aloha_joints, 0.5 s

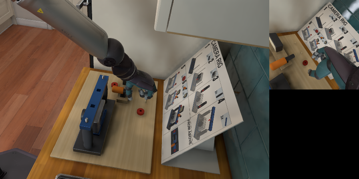R joints -8 57 19 81 -6 10 -17, 639 268 111, -1 1 -100, 79 61 -1, 42, tips 15 18 124, 24 75 125, 7 75 125, -10 40 66, -21 39 60. Torso joints 865. Camera 753 -267 643, -18 72 -68, 94 33 10
[-0.142, 0.988, 0.328, 1.410, -0.111, 0.171, -0.301, 0.44, 0.015, 0.018, 0.124, 0.024, 0.075, 0.125, 0.007, 0.075, 0.125, -0.010, 0.040, 0.066, -0.021, 0.039, 0.060, 0.865]

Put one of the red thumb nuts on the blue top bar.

[-0.147, 1.117, 0.364, 1.294, -0.154, 0.170, -0.367, 0.44, 0.015, 0.018, 0.124, 0.024, 0.075, 0.125, 0.007, 0.075, 0.125, -0.010, 0.041, 0.066, -0.021, 0.039, 0.060, 0.865]
